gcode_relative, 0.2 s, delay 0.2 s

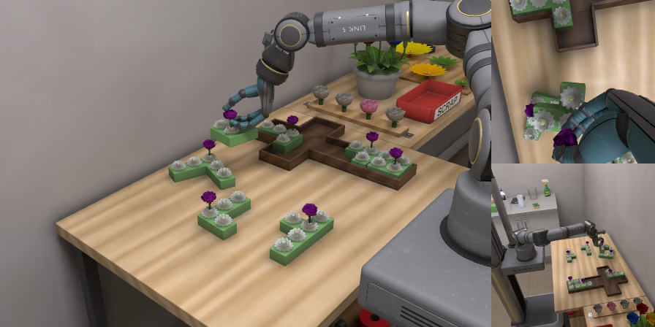R 607 -13 161, 73 52 -44, -36 -26 -90, 16, tips 13 23 105, 18 52 106, 4 52 105. Base. Camera -125 756 647, 58 -64 -49, -75 -67 -1

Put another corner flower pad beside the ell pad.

G91 G1 X-12.0 Y-37.8 Z-17.0 A0.4 B0.1 C3.8 S1.9
